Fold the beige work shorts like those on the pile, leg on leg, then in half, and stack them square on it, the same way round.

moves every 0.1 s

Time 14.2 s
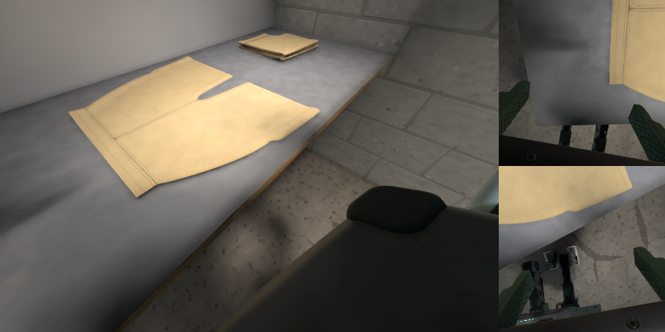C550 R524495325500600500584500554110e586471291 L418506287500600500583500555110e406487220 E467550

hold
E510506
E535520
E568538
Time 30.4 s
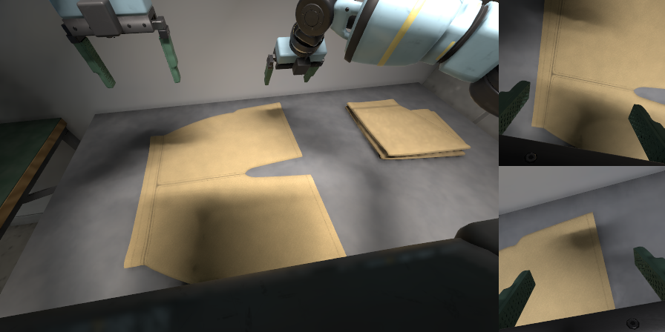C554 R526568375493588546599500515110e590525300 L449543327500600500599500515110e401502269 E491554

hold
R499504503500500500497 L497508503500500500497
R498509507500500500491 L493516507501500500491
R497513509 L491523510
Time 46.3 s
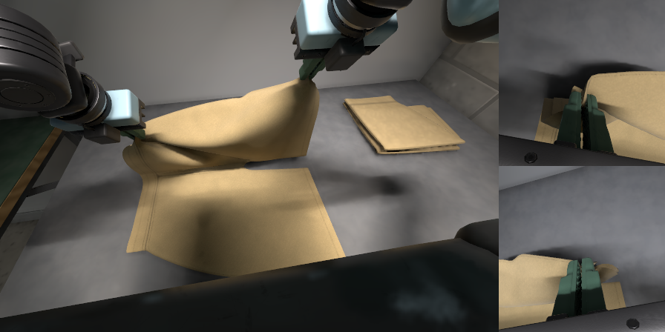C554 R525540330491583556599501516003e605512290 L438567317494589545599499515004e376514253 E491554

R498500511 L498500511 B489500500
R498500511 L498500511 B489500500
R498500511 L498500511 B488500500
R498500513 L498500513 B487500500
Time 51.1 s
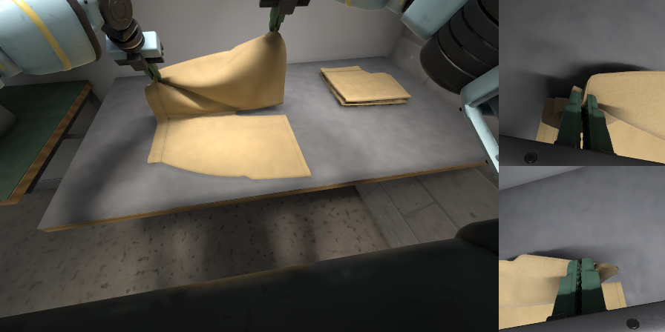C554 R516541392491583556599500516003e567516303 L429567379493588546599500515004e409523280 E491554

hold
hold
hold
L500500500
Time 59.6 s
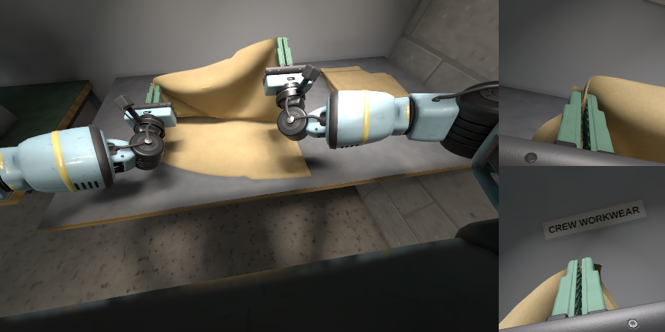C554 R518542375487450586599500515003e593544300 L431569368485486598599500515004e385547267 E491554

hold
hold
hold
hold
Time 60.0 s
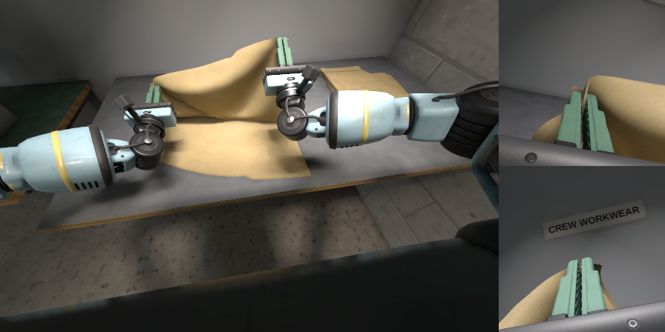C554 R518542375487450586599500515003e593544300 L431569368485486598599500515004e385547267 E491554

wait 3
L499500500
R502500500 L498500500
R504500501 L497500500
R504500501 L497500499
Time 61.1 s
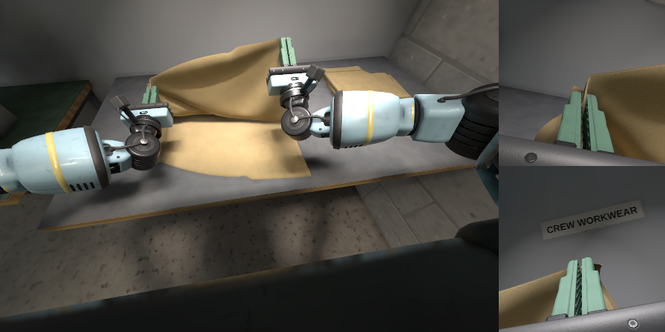C554 R521542375487450586599500515003e595544300 L428569368485486598599500515004e384547266 E491554

R504499501 L496499499
R505500501 L496500499
R505500500 L496500499
R505500500e501497500 L496500499
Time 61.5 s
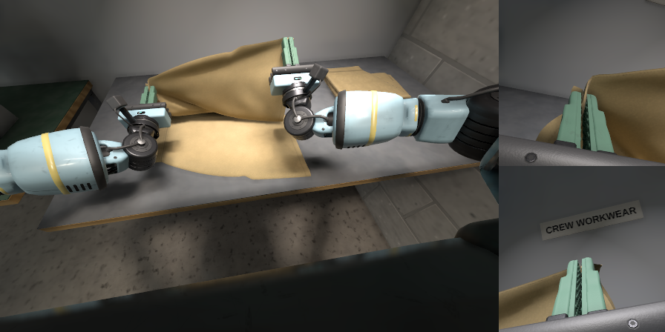C554 R522542375486450586599500516003e596544299 L427569367486486598599500515004e383547265 E491554

R504500501 L496500500
R500500500500500500500 L500500500500500500500
R500499500500501500500
hold
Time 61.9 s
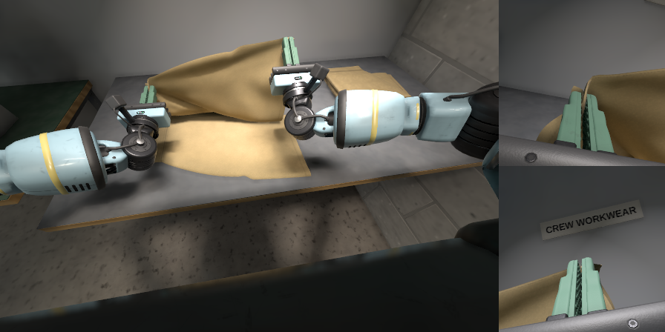C554 R522542375486450586599500515003e596543299 L427569367486486598599500514004e383547265 E491554

hold
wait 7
R501504496499501501500 L499502499499499499500
R502509492498501501500 L499505497497498499500
R503512489497501500500 L500506495
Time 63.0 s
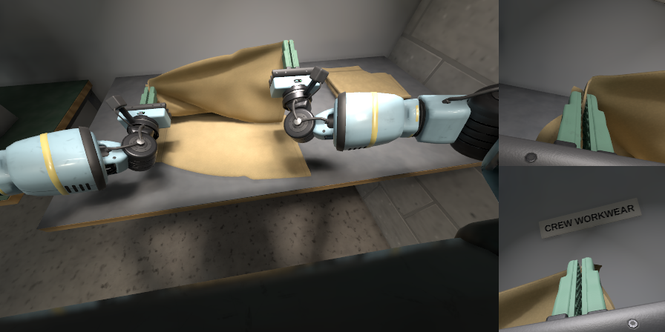C554 R522544374487452587599501515003e597544299 L427570367485488598599500515004e383547265 E491554

R503513488496501499500 L500506494497499500500
R503516487495501499500 L500508494496500499500
R503518486494500499500 L500508493495500499500
R504519484493500499500 L500509493495500499500
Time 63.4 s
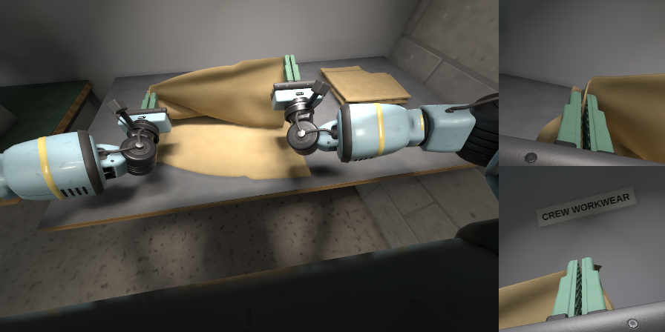C554 R524551368487458590599500514003e600546297 L427573364485493599599500515004e382547264 E491554

R504519483492500499500e507501496 L500509492495500499500
R504521482491500499500 L500510492494499499500
R503521482491500499500 L500510492494499499500
R503524482490501499500 L500511492494500499500
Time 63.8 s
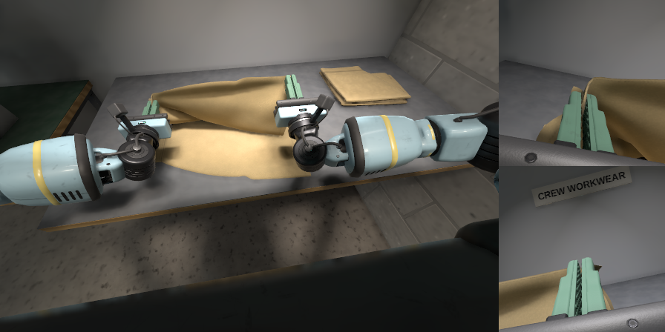C554 R525560360486471595599501515003e604548295 L428577361484502599599500516004e380547262 E491554

R504524482490501498500 L500511491493500499500e497495498
R503524481489500498500e507502496 L501511491493499499500
R503524481488500498500e505501497 L501510492493499499500
R503523482488501499500e505502497 L501511492493500498500
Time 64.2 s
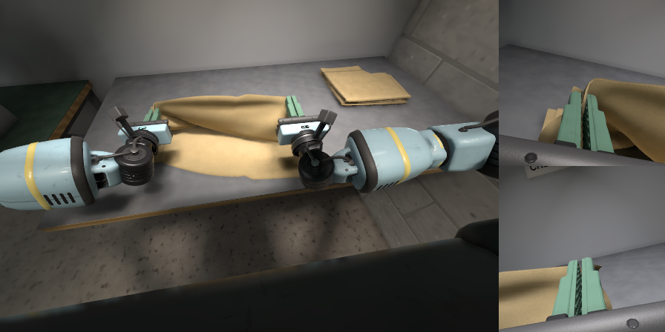C554 R526570352485487598599500515003e606549293 L428582357484512598599500516004e379546262 E491554

R502524482487500498500e504502497 L501511492492500498500
R502522483487500498500 L501510493492499499500
R502522484487500498500 L500510493493499499500
R502521485487501498500 L500509493493500499500
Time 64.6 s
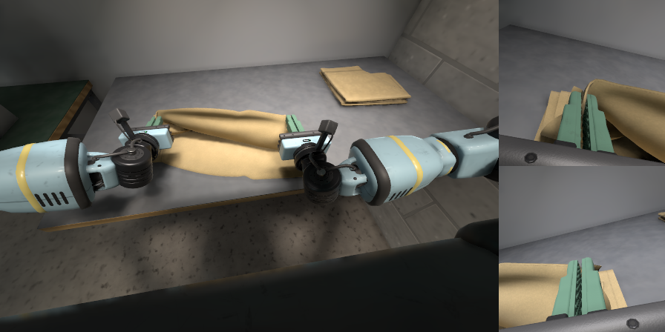C554 R527580345485506599599500515003e608550292 L429586353485523596599500515004e378545261 E491554

R502520486488501498500 L500509494493500499500
R502518487489500498500 L500508495494499499500
R502516489489500499500e502498499 L500507495495499499500
R501514490490501499500e500497501 L500506496495499499500
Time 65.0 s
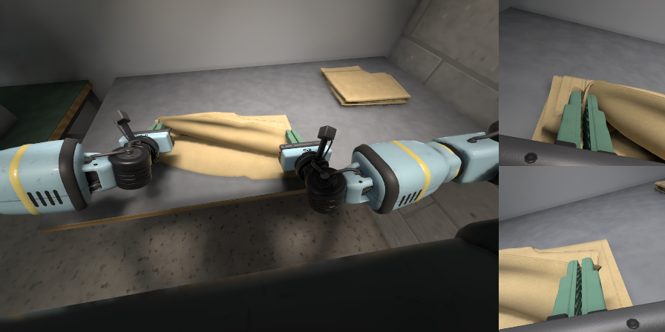C554 R527587339485523596599501515003e609551291 L430590351486532594599500515005e378544260 E491554

R500512492492501498500e499498502 L500505497495499499500
R501508495495500499500
L499501500
hold
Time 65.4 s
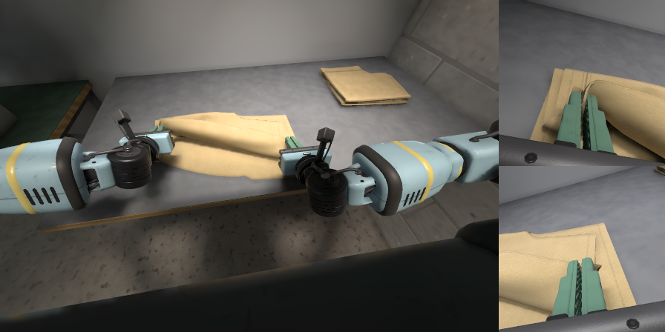C554 R527591337485531594599501515003e609551291 L430591350486536592599500515005e378544260 E491554

hold
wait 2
L499502498497500499500
L500505496495500499500
L500506495494499499500
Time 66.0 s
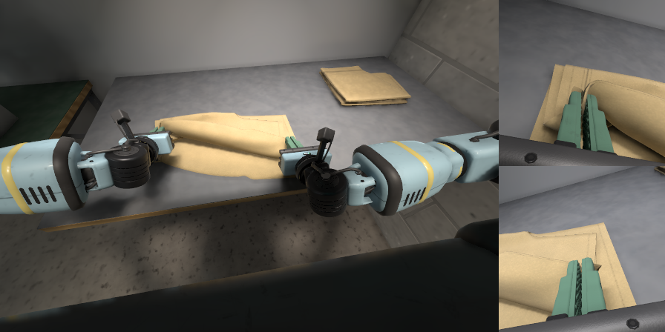C554 R527591337485531594599501515003e609551291 L430593349487540591599500515005e377543260 E491554

L500506495494499499510
L497503496496500500500
L495501497498500500517
L493500497
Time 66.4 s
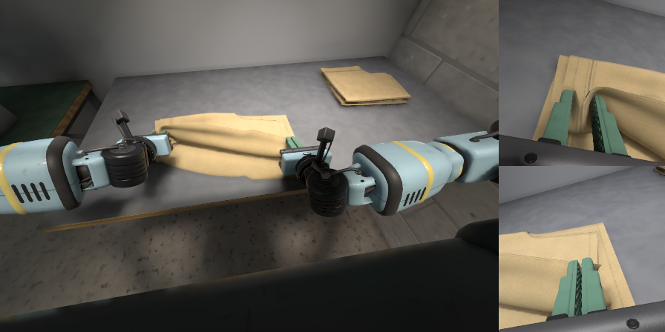C554 R528591337486531594599501515003e609551291 L429594347486545588599500515029e376543259 E491554

L494500497500500500516
L494500497500500500500e496496496
L494500496500500500504
L495496492498500500500
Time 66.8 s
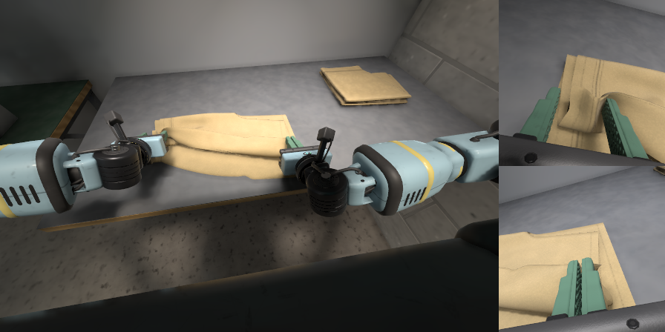C554 R528591337486531594599501515003e609551291 L426594345486545588599500515048e374541257 E491554

L496492488496500499504
L496488484494500499500
L494487481493500499506
L494485478492500499500
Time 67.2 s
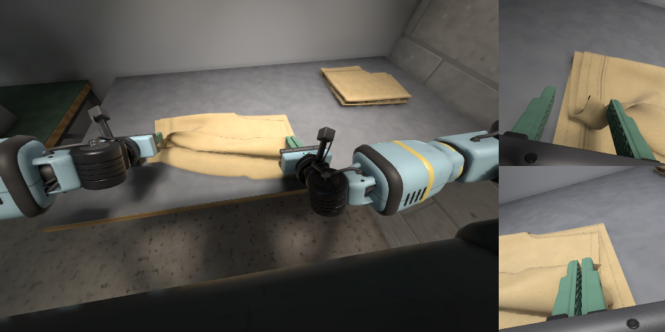C554 R528590337486531594599501515003e609551291 L424590339487552584599500515058e370537252 E491554

L494484477492500499505e489482483
L494483476492500499500
L494484476491499498505
L494485478491499498500
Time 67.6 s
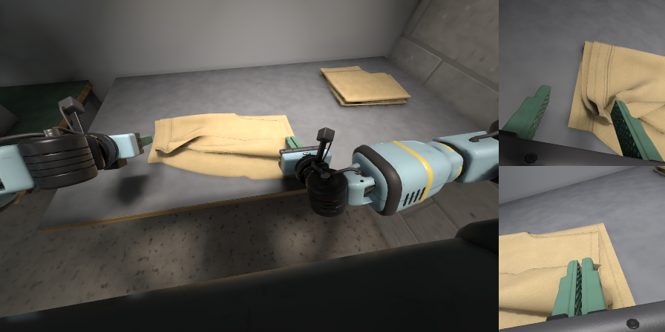C554 R528591337486531594599501515003e609551291 L422583328488563577599500515068e366531244 E491554

L494486480492500499500
L495488483494500499500
L496490486495500499500
L498495492497500500500
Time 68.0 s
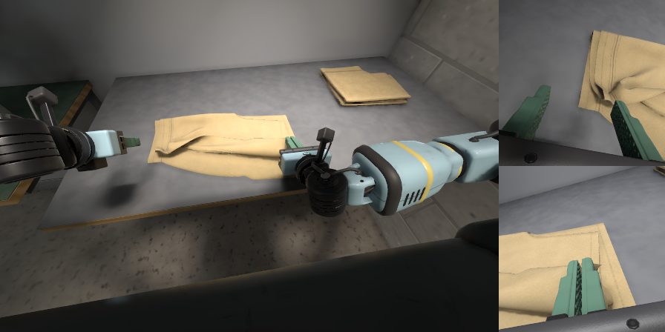C554 R528591337486531594599501515003e609551291 L420578321489570570599499515068e363528238 E491554

L500498498499500500503
hold
hold
hold
hold
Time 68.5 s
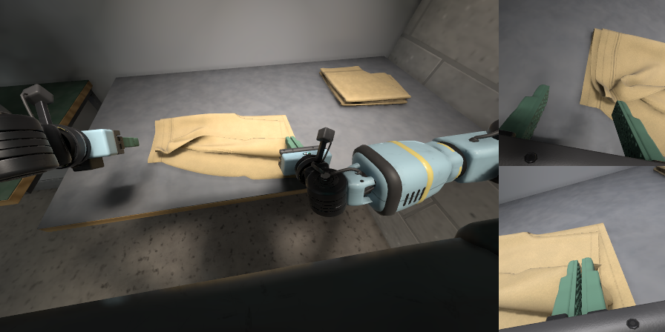C554 R528591337486531594599501515003e609551291 L420577320489571570599500515071e363527238 E491554

R501497502502499501500
R503494504505497501500
R504493504506495502500
R505492505507494502500
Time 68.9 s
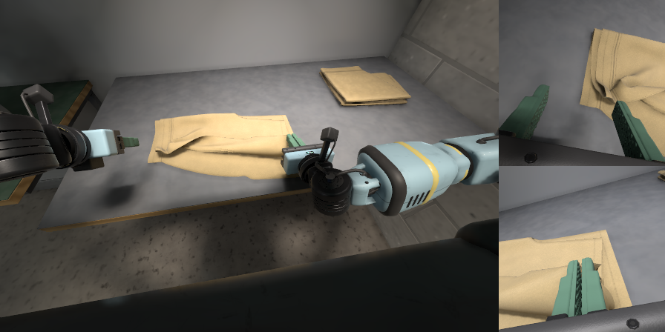C554 R529589338481525595598501519003e612551289 L420577320489571570599500515071e363527238 E491554

R506491505509494503500
R506490506510493503500
R506488507510492504500
R507488508510492504500
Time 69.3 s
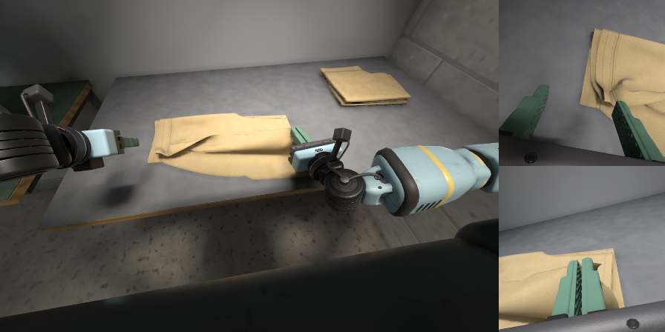C554 R531584341471511595596503529003e619550284 L420577320489571570599500515071e363527238 E491554

R507488507510492504500e512497488
R507488507511492503500
R506488507511493503500
R506489506509493503500
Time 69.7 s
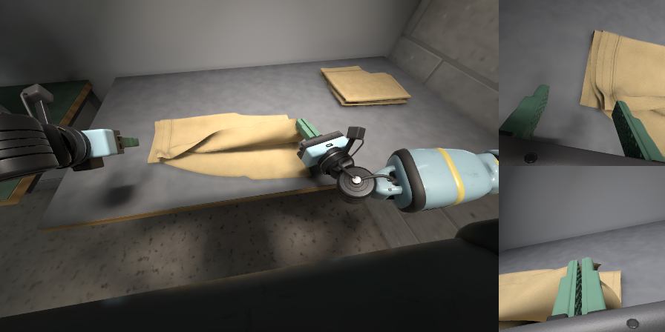C554 R534579344460494591592502540003e624549279 L420577320489571570599500515071e363527238 E491554

R505490505508493503500
R506491505508494503500
R505492505507495503500
R504493504506496502500
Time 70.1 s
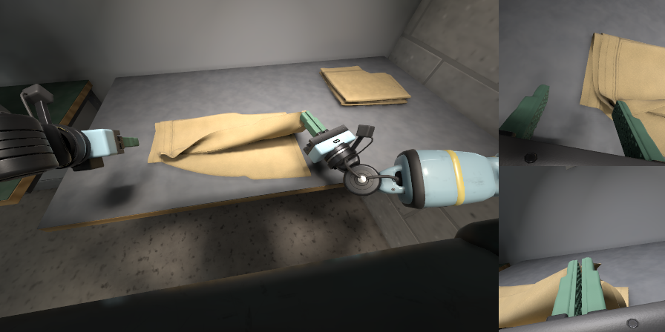C554 R536575346452482586587500549003e627550275 L420577320489571570599500515071e363527238 E491554

hold
R500499501501499501500
hold
R500500500
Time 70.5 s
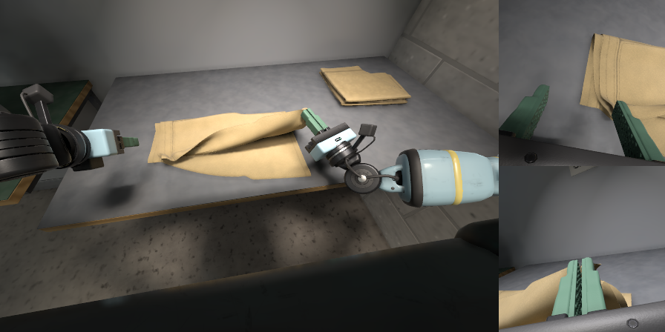C554 R536574347451479584586500551003e627550275 L420577320489571570599500515071e363527238 E491554

hold
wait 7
R500503498498501498500
R499507496495502497500
R498510495492503497500
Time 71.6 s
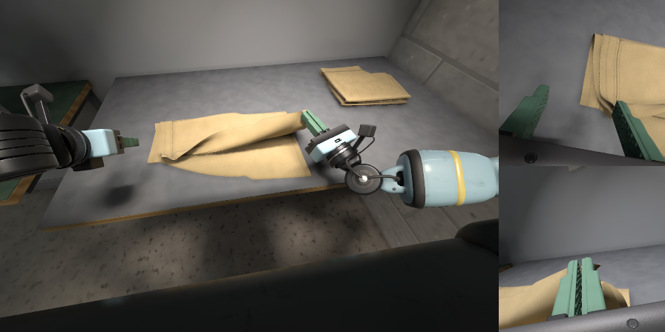C554 R536576346452483586587500549003e627550275 L420577320489571570599500515071e363527238 E491554

R498511494491503496500e499495502
R498513493490503496500e499493503
R498514493489504495500
R498515492488505495500
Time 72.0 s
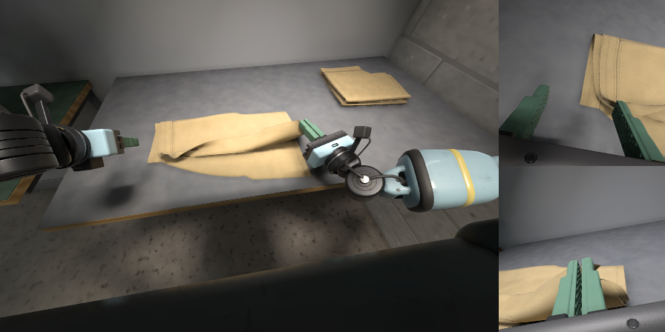C554 R535581343456499590590501544003e627548276 L420577320489571570599500515071e363527238 E491554

R498516492487505495500
R498516492487505495500
R497515491488504494500
R497515491488504494500
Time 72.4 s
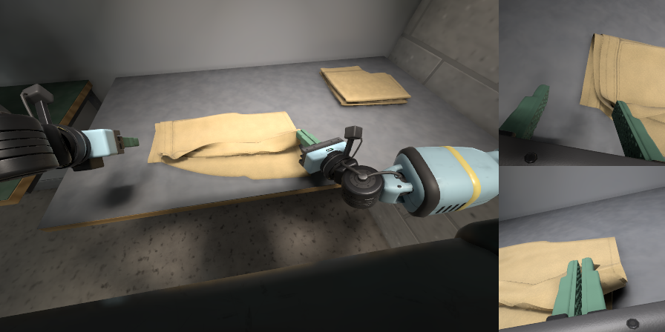C554 R534588340463519591593501537003e625547278 L420577320489571570599500515071e363527238 E491554

R498515492488505495500
R498513493490504496500e489494511
R498512494491503496500e489495510
R498511495492503496500
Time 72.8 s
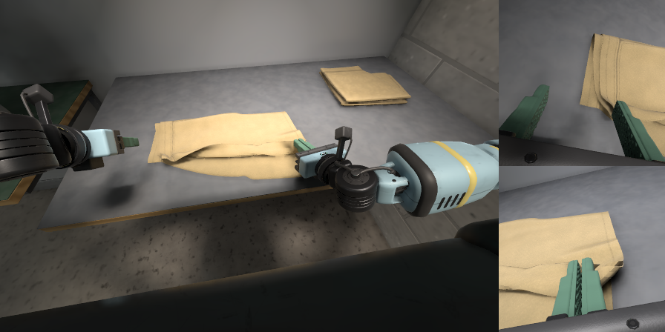C554 R534594336471536589595500531003e621545283 L420577320489571570599500515071e363527238 E491554

R499508496493503497500
R499504497
R500502499
hold
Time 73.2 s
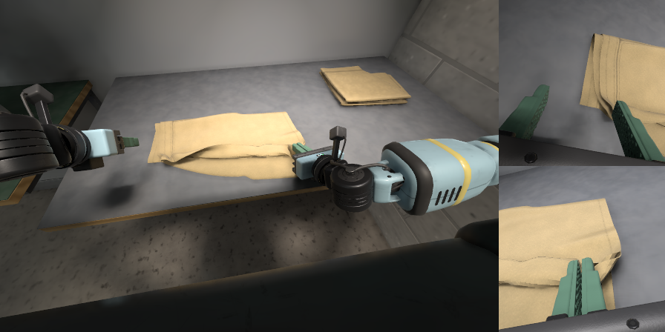C554 R533596335474542587596499529003e619545284 L420577320489571570599500515071e363527238 E491554

hold
hold
hold
hold
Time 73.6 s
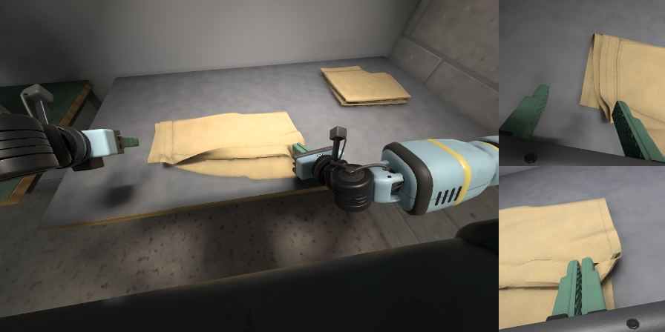C554 R533596335474542587596500529003e619545284 L420577320489571570599500515071e363527238 E491554

hold
hold
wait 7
R498500498499502500500
R496501497499503500500
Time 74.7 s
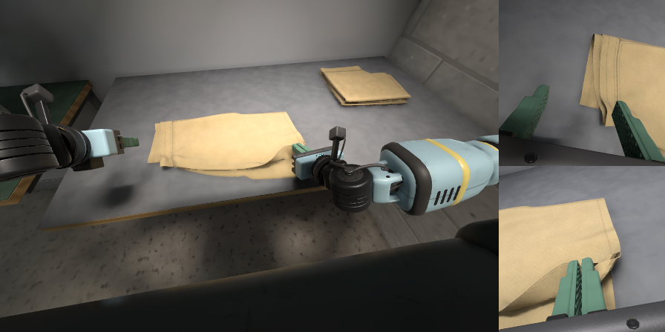C554 R533596335475542587596500527003e619545285 L420577320489571570599500515071e363527238 E491554

R494501496500503500500
R493501495500504500500
R492501494500505500500
R492502494500505500500
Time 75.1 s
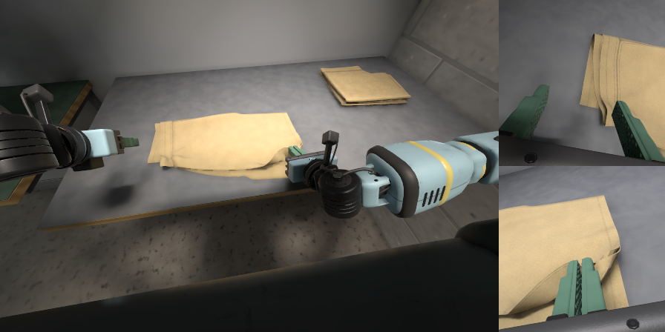C554 R530597333481542589598500521003e614547288 L420577320489571570599500515071e363527238 E491554

R493502494500505500500
R494502494499505500500
R494501495499504500500
R495501497500503500500
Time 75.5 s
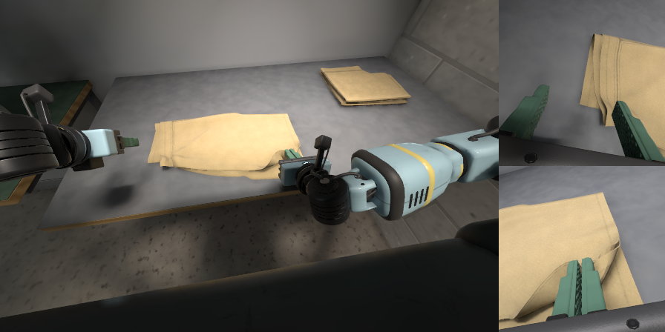C554 R527598330486543589599500515003e608550292 L420577320489571570599500515071e363527238 E491554

R497501498
hold
hold
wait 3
R504499499499500500511e503495499
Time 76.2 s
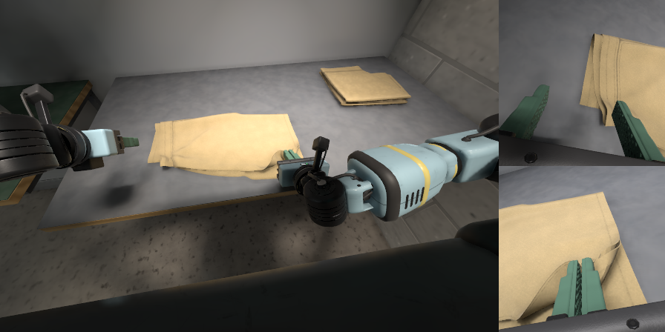C554 R527598330487543589599500515003e606551293 L420577320489571570599500515071e363527238 E491554

R507499498498500500525
R507499498498500500500
R507499498498499500518
R507499497498499500500
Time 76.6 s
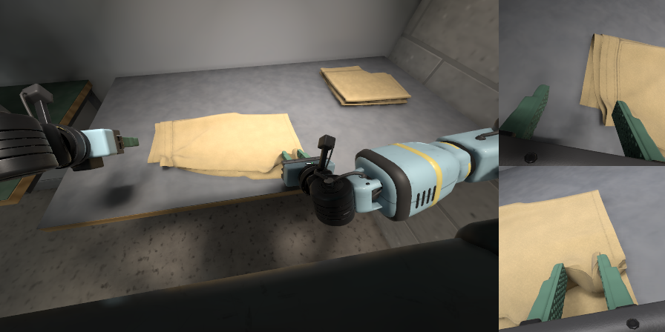C554 R530597329486545588599500515041e610548291 L420577320489571570599500515071e363527238 E491554

R507498497497500499504
R508494497492500499500
R508489495487500498503
R508486494485500498500e510474494
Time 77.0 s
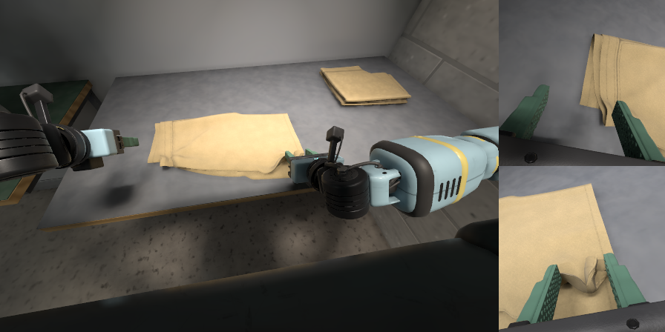C554 R533595327487555582599500515048e614544288 L420577320489571570599500515071e363527238 E491554

R508486494485500497504
R508486494485500497500
R507487494484500498500
R507485499485500498500
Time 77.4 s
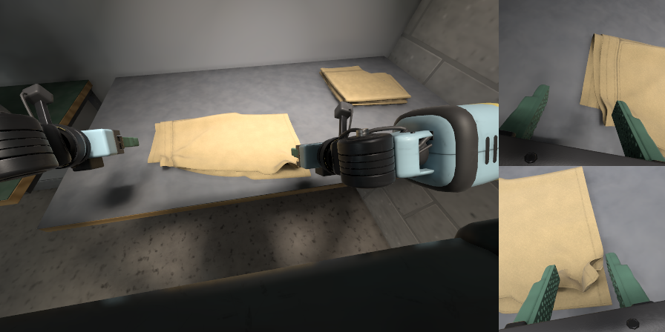C554 R536589325490573568599500515052e618534286 L420577320489571570599500515071e363527238 E491554

R507484503487500498504
R507483504487500498500
R506483504487500498500
R506483504487500498500
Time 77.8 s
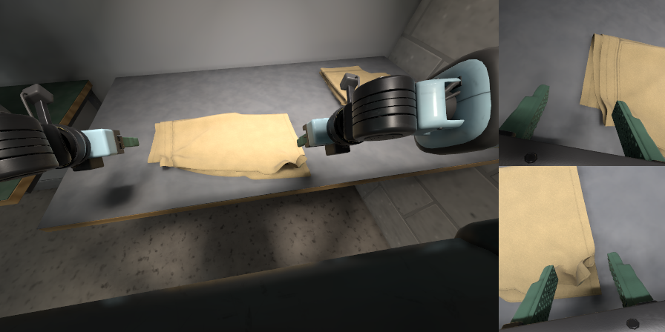C554 R539581327492585552599500515056e620528284 L420577320489571570599500515071e363527238 E491554

R506483504487500498504
R507483505487500498500e497486500
R506485504488500498500
R503490502493500499500
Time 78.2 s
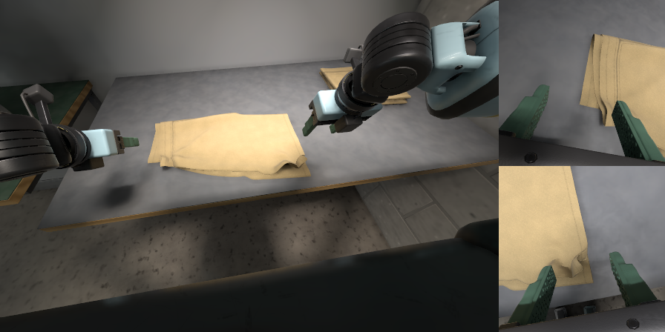C554 R542574329494593536599500515060e618523284 L420577320489571570599500515071e363527238 E491554

R501497501
hold
hold
L503504501497500500493
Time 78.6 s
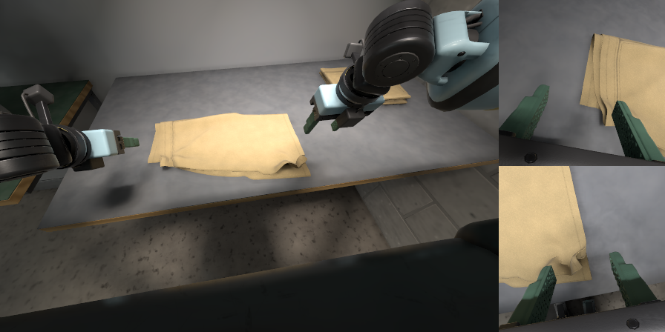C554 R542573329495594534599500515060e618522284 L420577320489571570599500515071e363527238 E491554

L506508502494500499483
L508510503491500499500e508492514
L510512503490500499488
L511514503489500498500
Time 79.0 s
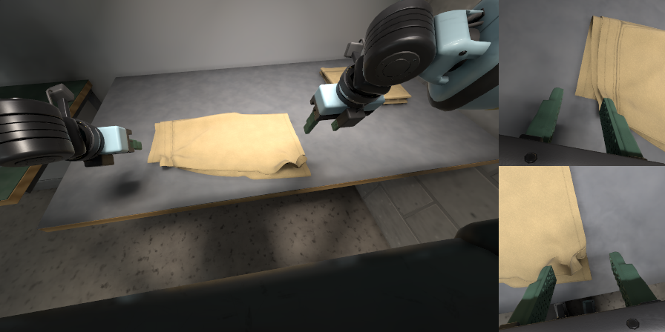C554 R542573329495594534599500515060e618522284 L424582321491580559599500515041e366525244 E491554

L512515503487500498487
L513516503486500498500
L513517504486500498488
L513517504487500498500
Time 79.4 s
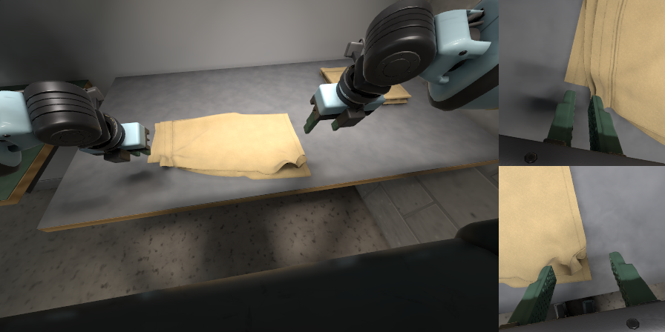C554 R542573329495594534599500515060e618522284 L429589323493591542599500515016e372524252 E491554

L512516503488500498492
L511515503488500498500
L511513503489500498494
L509511502491500499500
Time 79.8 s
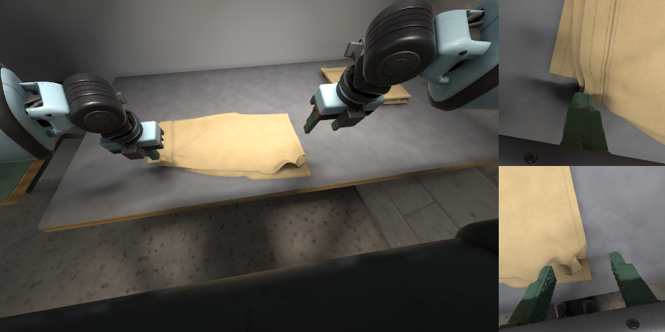C554 R542573329495594534599500515060e618522284 L434595324496597526599500515000e378526260 E491554

L507509502493500499500e509501511
L504505501496500499500e505499506
hold
hold
hold
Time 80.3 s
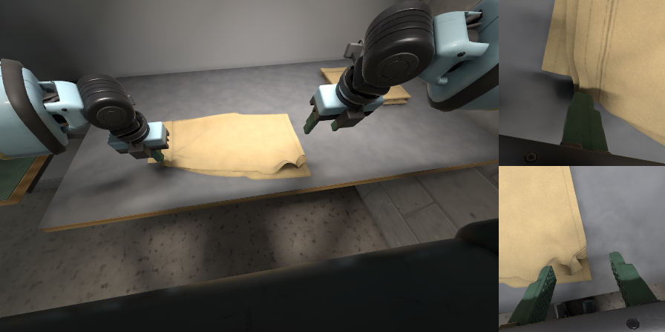C554 R542574329495594534599500515060e618522284 L435597324497598521599500515000e381527263 E491554

L500501501501501500500
L500503501503501501500
L500505501504500501500
L500506501505500501500
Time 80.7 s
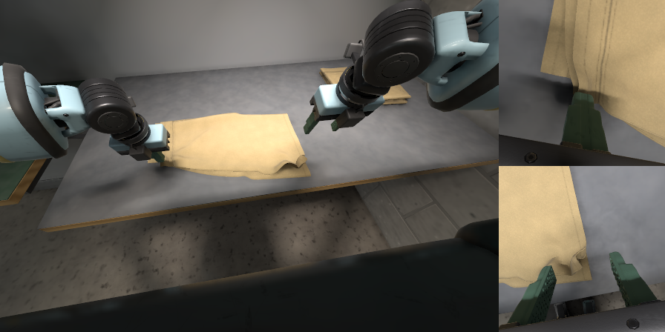C554 R542573329495594534599500515060e618522284 L435598325496597524599500515000e381527263 E491554

L500506501505500501500
L500505501505500500500
L500505501505500500500
L500505501505500501500
